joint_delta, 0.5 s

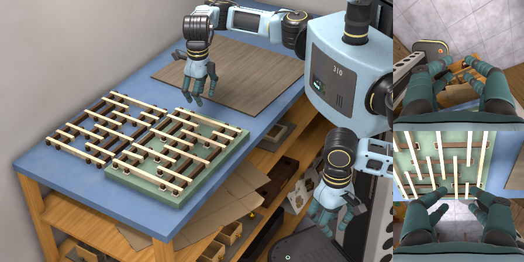R joints 85 61 -66 119 -82 108 29, 402 -232 991, 1 0 -100, -87 -50 -1, 38, tips 18 -27 131, 19 28 131, -19 28 131, -19 -28 131. L joints 72 91 -61 132 -83 97 45, 342 331 945, 1 -1 -100, 100 6 1, 20, tips 19 18 131, 19 -18 131, -19 -18 131, -19 18 131. Torso joints 625. Base. Camera 956 1053 1911, -31 -74 -60, -90 42 -6

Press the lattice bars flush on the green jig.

R430428438435389418480483t500509500i500491500m500491500r500509500 Lt500499500i500500500m500501500r500500500 B500500500
